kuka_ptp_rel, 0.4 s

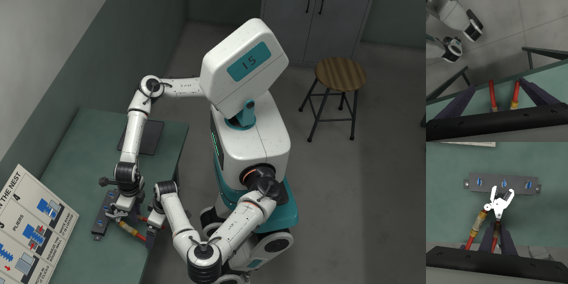R joints 109 -7 -116 74 -63 71 99, 449 75 38, -1 -2 -100, -46 -89 2, 17. L joints 105 46 -109 129 -95 70 -128, 378 138 32, 16 -10 -98, 53 85 0, 128. Torso joints 324. Base. Camera 372 962 1403, -14 -65 -75, -98 20 2

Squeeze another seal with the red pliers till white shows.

R: PTP_REL {A1 -0.45, A2 0.71, A3 -0.19, A4 -1.66, A5 0.04, A6 0.66, A7 -2.14}
R: GRIP(0.0)
L: PTP_REL {A1 0.06, A2 -2.35, A3 -0.17, A4 -3.07, A5 0.88, A6 -0.68, A7 -0.87}
